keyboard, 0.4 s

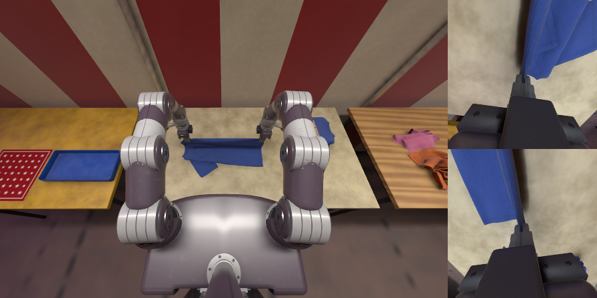R 221 808 525, 0 100 1, 1 -1 100, 4. L -214 810 527, 0 100 -1, 1 -1 -100, 4. Base. Head 0 60. Camera 916, 0 87 50, 100 0 0

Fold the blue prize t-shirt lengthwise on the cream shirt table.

R> r25 s9 x3 L> r26 s9 x4
